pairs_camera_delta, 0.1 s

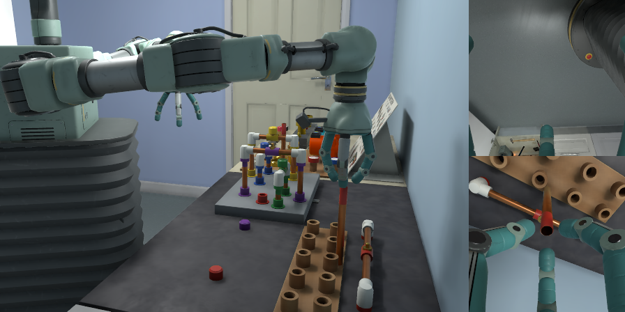R 216 41 808, 1 97 25, 36 -23 90, 29, tips 0 -22 147, 19 11 147, -20 11 147. L -187 -126 1386, 0 97 25, 15 25 -96, 142, tips 0 82 147, 71 -41 147, -71 -41 147. Base. Camera 441, 0 -97 -25

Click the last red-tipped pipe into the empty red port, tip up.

R: position x=+0 y=+18 z=+6 rotation rx=+0.5 ry=+0.3 rz=+0.5 grip=-1 thumb thumb_x=+0 thumb_y=+0 thumb_z=+0 index index_x=+0 index_y=+0 index_z=+0 middle middle_x=+0 middle_y=+0 middle_z=+0 | L: position x=+0 y=+0 z=+0 | base forward=+0 left=+0 turn_left=+0.0
